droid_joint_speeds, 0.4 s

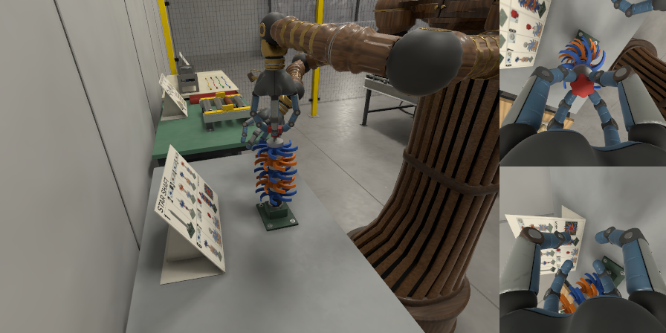R joints 64 77 -108 131 26 -65 -65, 681 -206 200, 69 13 -71, -63 60 -50, 69, tips 0 -44 179, 45 0 179, 0 45 178, -45 0 178. L joints 27 93 -82 102 94 -97 149, 646 16 359, 0 0 -100, -29 -96 0, 41, tips 0 30 178, 31 0 178, 0 -31 178, -31 0 178. Torso joints 326. Base. Camera 882 818 669, -16 -87 -48, -98 21 -6

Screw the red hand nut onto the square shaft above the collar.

[0.00, 0.00, 0.00, 0.00, 0.00, 0.00, 0.00, 0.64, 0.000, 0.000, 0.000, 0.000, 0.000, 0.000, 0.000, 0.000, 0.000, 0.000, 0.000, 0.000, 0.00, -0.01, -0.04, 0.01, -0.02, 0.04, 0.00, 0.86, 0.000, 0.000, 0.000, 0.000, 0.000, 0.000, 0.000, 0.000, 0.000, 0.000, 0.000, 0.000, -0.001, 0.000, 0.000, 0.000]
